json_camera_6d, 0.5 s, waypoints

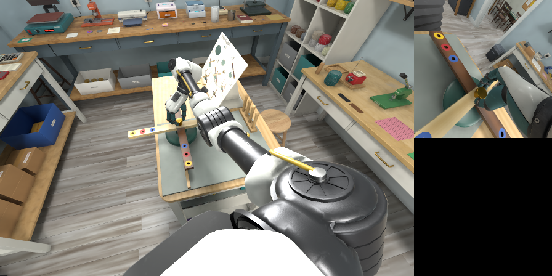R -131 -82 776, 0 62 78, -74 53 -41, 25, tips 15 25 126, 24 65 127, 7 66 126, -10 40 66, -21 39 60. Base. Head -37 52. Camera 668, 0 -62 -79
{"arm": {"position": [-0.131, -0.082, 0.776], "rotation": [0.669, 0.580, -0.465, -0.743, 0.525, -0.414], "gripper": 0.025, "thumb": [0.015, 0.025, 0.126], "index": [0.024, 0.065, 0.127], "middle": [0.007, 0.066, 0.126], "ring": [-0.010, 0.040, 0.066], "little": [-0.021, 0.039, 0.060]}, "base": [0.000, 0.000, 0.000], "head": [-0.649, 0.900]}

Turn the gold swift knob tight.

{"arm": {"position": [-0.131, -0.081, 0.776], "rotation": [0.145, 0.775, -0.616, -0.989, 0.119, -0.084], "gripper": 0.009, "thumb": [0.017, 0.046, 0.118], "index": [0.023, 0.056, 0.122], "middle": [0.006, 0.058, 0.122], "ring": [-0.010, 0.040, 0.061], "little": [-0.021, 0.039, 0.056]}, "base": [0.000, 0.000, 0.000], "head": [-0.648, 0.900]}
